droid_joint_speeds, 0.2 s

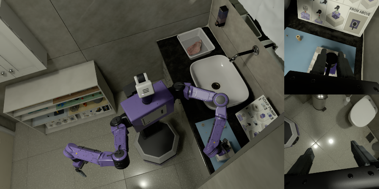R joints 116 9 -103 126 -142 125 135, 193 -570 321, 43 1 -90, 65 -70 30, 94. L joints 106 40 54 98 -69 -124 4, 530 347 175, 9 74 -67, 99 -12 0, 28. Torso joints 799. Base. Camera 664 -180 1705, -48 12 -87, 48 86 -14

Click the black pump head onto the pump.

[0.00, 0.00, 0.00, 0.00, 0.00, 0.00, 0.00, 0.00, -0.04, -0.01, -0.01, -0.02, -0.04, 0.04, 0.00, 1.00, 0.000, 0.000, 0.000, 0.00]
